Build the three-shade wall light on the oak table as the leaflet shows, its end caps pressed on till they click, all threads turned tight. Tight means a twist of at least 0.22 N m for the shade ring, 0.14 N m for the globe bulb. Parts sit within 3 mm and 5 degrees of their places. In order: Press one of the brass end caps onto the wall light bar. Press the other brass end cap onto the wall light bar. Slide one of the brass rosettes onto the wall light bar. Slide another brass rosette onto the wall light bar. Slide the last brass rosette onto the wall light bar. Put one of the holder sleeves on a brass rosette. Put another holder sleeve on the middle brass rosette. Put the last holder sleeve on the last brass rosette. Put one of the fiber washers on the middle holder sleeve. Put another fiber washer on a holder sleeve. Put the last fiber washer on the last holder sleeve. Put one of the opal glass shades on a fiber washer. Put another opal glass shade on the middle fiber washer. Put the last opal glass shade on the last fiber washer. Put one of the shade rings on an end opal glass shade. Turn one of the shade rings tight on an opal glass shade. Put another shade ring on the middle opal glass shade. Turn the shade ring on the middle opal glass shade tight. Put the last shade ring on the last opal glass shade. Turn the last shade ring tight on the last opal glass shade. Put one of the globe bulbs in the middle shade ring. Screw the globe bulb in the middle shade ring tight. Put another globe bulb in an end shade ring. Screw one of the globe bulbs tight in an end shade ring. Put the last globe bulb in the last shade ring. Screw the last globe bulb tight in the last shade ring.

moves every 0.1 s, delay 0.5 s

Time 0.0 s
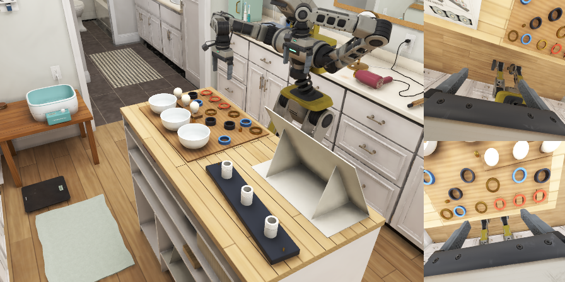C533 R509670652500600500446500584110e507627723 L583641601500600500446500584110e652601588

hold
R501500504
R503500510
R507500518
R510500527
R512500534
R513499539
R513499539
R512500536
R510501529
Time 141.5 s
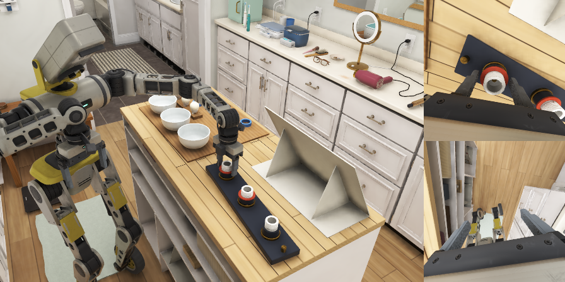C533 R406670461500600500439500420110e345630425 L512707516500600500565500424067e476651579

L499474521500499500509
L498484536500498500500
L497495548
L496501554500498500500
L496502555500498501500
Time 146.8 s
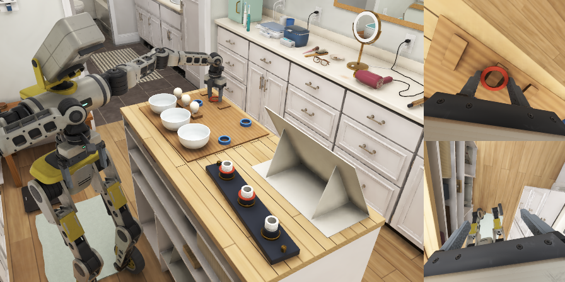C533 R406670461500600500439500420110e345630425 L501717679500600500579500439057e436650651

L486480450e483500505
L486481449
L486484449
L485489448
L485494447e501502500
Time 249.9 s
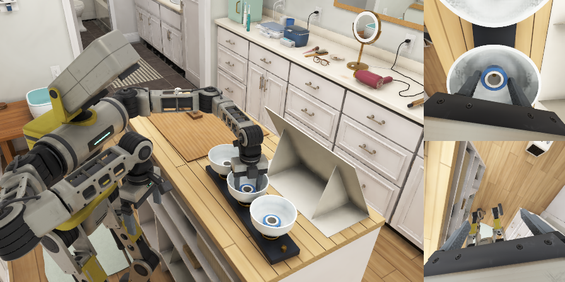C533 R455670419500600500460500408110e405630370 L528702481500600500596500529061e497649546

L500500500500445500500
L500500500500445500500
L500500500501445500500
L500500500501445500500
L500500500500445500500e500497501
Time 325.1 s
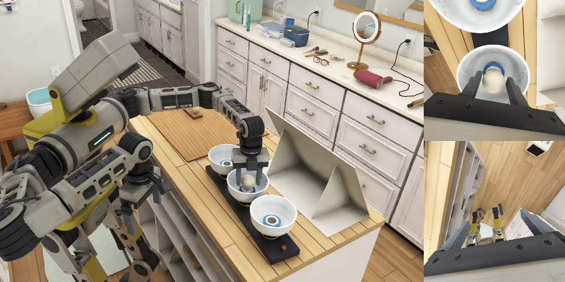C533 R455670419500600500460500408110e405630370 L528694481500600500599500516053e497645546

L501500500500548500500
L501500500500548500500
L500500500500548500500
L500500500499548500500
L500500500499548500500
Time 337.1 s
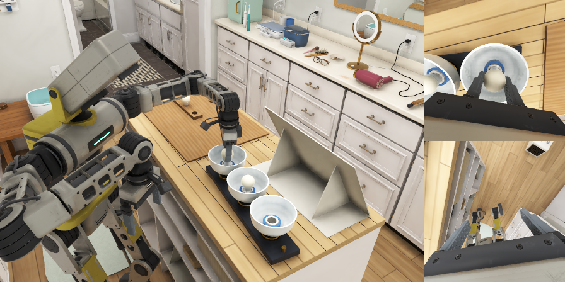C533 R455670419500600500460500408110e405630370 L512691516500600500496500600042e483649581

L501503500500552500500
L501503500500552500500
L501503500500552500500
L501503500500552500500e500498502
L500503500500552500500
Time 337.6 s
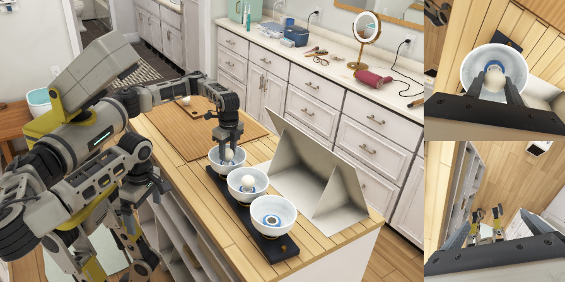C533 R455670419500600500460500408110e405630370 L512692516500600500578500562042e484649581

L500503500500551500500
L500502500500551500500
L500502499500552500500
L500502500500552500500
L500502500500552500500
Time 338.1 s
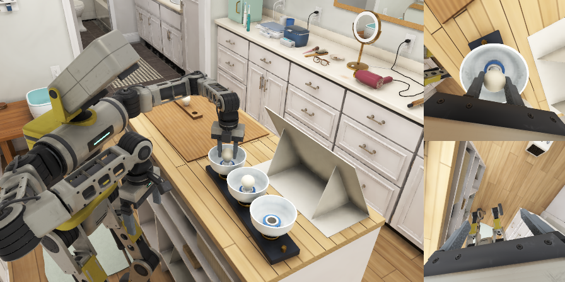C533 R455670419500600500460500408110e405630370 L512692516500600500596500471042e484649581

L500502500500552500500
L499502500500552500500e500498501
L499502500500552500500
L499502500500552500500
L499502500500552500500
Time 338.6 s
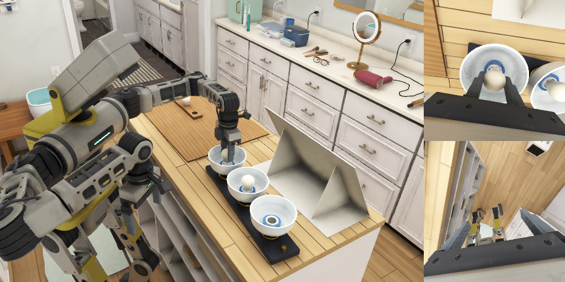C533 R455670419500600500460500408110e405630370 L512692516500600500532500405042e483650581

L499502501500548500500
L499501501500530500500
L499501501500512500500
hold
hold
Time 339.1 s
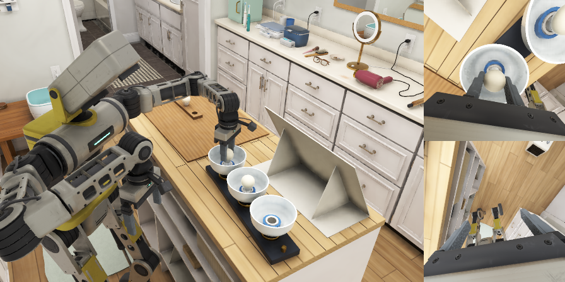C533 R455670419500600500460500408110e405630370 L512692516500600500440500420042e483650582

L499501500500498501511
L499501500500492501500
L500501500500474500500
L500500500500456500500
L500500500500447500500e500496501
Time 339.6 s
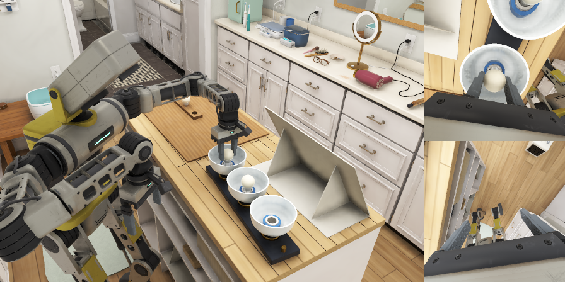C533 R455670419500600500460500408110e405630370 L512692516500600500415500447042e483650582

L500500500500445500500
L500499500500445500500
L500500500500445500500
L501500500500445500500
L501500500500445500500
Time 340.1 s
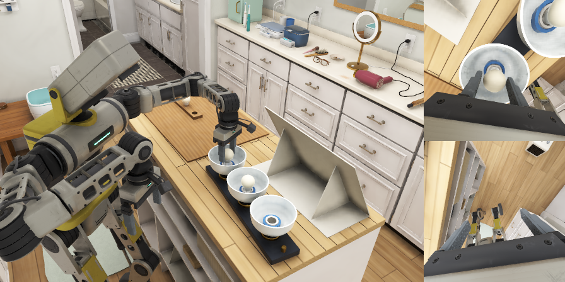C533 R455670419500600500460500408110e405630370 L512692516499600500449499414053e483651582

L500500500500445500500
L500500500500445500500e500497501
L500500500500445500500
L500500500500445500500
L500500500500445500500
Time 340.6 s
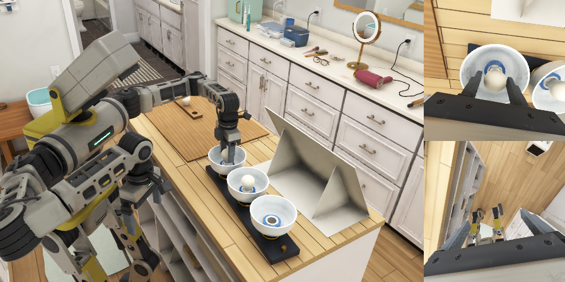C533 R455670419500600500460500408110e405630370 L512692517500600499548500412053e483650582

L500500499500445500500
L500500500500445500500
L500500500500445500500e501497501
L500500500500445500500
L500500500500445500500
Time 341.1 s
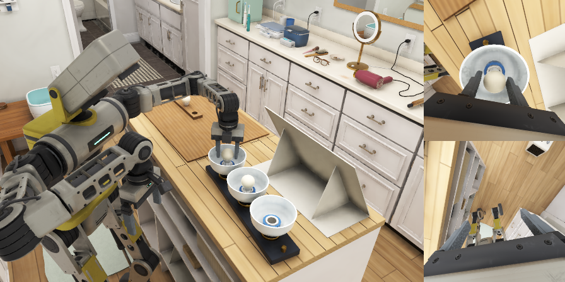C533 R455670419500600500460500408110e405630370 L512692517500600500600500496053e483650582

L500500500500445500500
L501500500500445500500
L500500500500445500500
L500500500500445500500
L500500500500445500500e500497501
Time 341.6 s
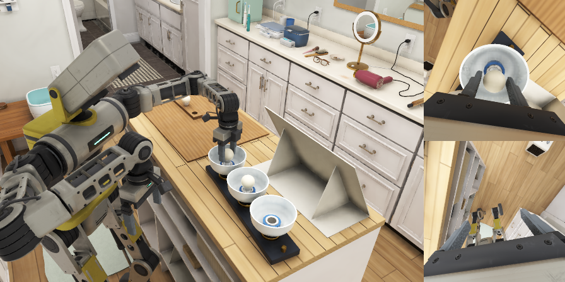C533 R455670419500600500460500408110e405630370 L512692516500600500555500584053e483649582

L500500500500445500500
L500500500500445500500
L500500500500445500500
L500500500500445500500
L500500500500449500479
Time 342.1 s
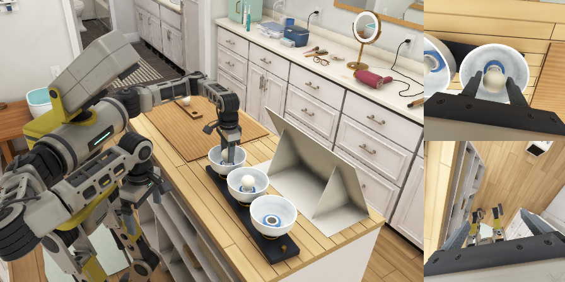C533 R455670419500600500460500408110e405630370 L512692516500600500456500590053e483650582

L500500500500466500500e501497500
L500500500500489500500
L500500500500519500500
L500500500500543500500
L500500500500554500500
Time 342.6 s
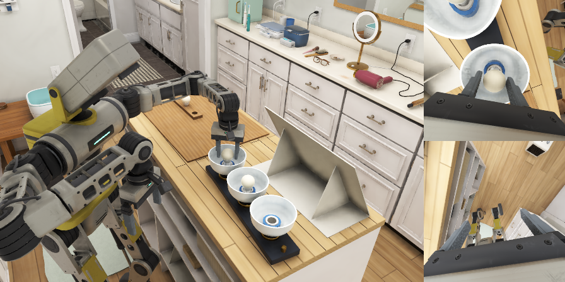C533 R455670419500600500460500408110e405630370 L512692516500600500400500508053e483649582

L500500500500556500500
L500500500500556500500
L500500500500556500500
L500500500500556500500e501498500
L500500500500556500500
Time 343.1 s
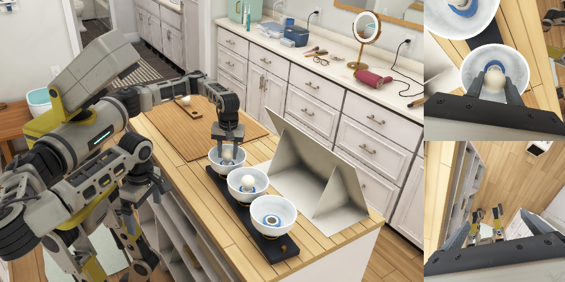C533 R455670419500600500460500408110e405629370 L512692516500600500405500530042e483649582

L500500500500556500500
L500500501500556500500
L500500501500555500500
L500501501500555500500
L500501501500556500500e500498501
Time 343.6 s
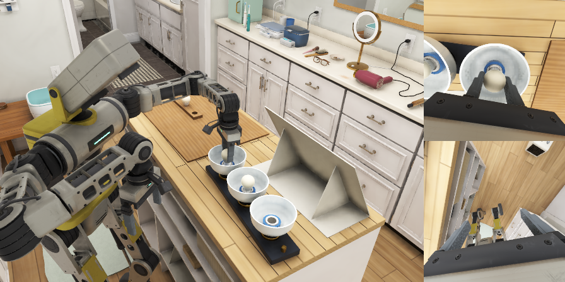C533 R455670419500600500460500408110e405630370 L512692516500600500479500598042e483649582

L500501501500556499500
L500501501500556499500
L500501501500556500500
L500501501500555500500
L500501501500555499500
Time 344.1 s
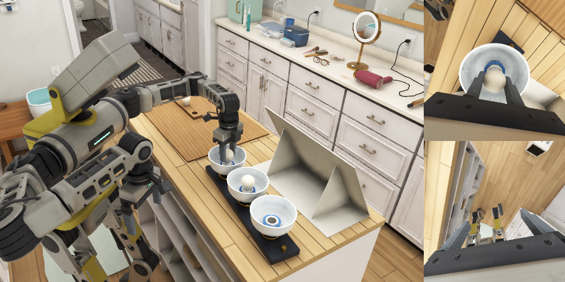C533 R455670419500600500460500408110e405630370 L512693516500600500574500568042e483650581

L500501501500556499500e500497501
L501501501500556500500
L501501501500556500500
L501501501500556499500
L501501501500556499500
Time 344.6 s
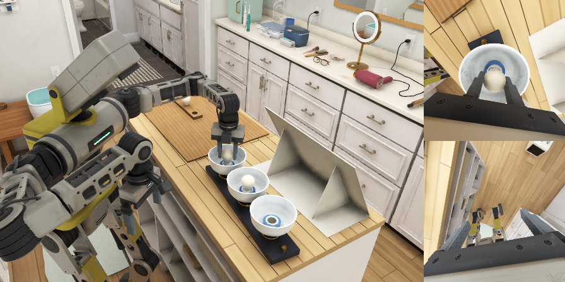C533 R455670419500600500460500408110e405630370 L512693516500600499595500470042e483650582

L501501501500555500500
L501501501500555500500
L501501500500556500500
L501501500500556500500e500498501
L501501500499552500500
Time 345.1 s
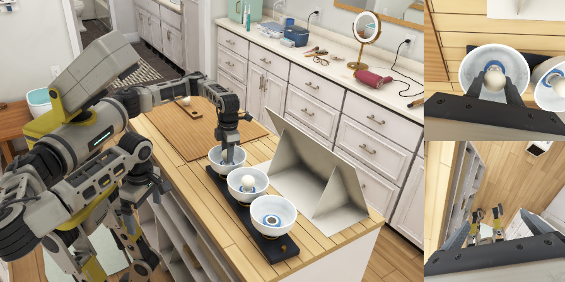C533 R455670419500600500460500408110e405630370 L512693516500600500521500402042e483650582

L501501500500532500500
L501501500500512500500
hold
hold
L500501500500497500511
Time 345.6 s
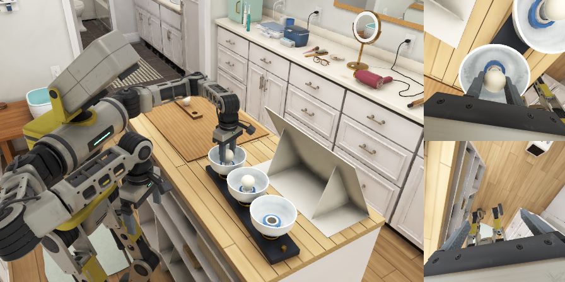C533 R455670419500600500460500408110e405630370 L512693516500600500427500432042e483650581

L500501500500492500500
L500500500500474500500
L500500500499455500500
L500500500499446500500
L500500500500445500500
